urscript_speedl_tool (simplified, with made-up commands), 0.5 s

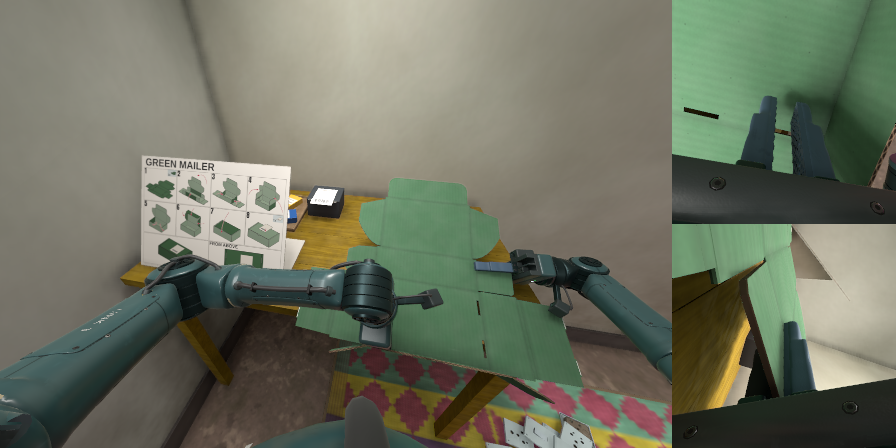R 341 393 374, -98 8 18, -17 -85 -50, 3. L 98 427 259, 27 90 35, -17 40 -90, 14. Base. Camera 1244, 0 58 81, 100 0 0

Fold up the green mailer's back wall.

right: speedl(in_tool([0.041, 0.015, -0.008, -0.02, 0.01, -1.20]), a=5)
right: rq_move(255)
left: speedl(in_tool([-0.072, -0.032, -0.050, -0.24, 0.39, -1.20]), a=5)
left: rq_move(223)
set_base([0.000, 0.000, 0.000])
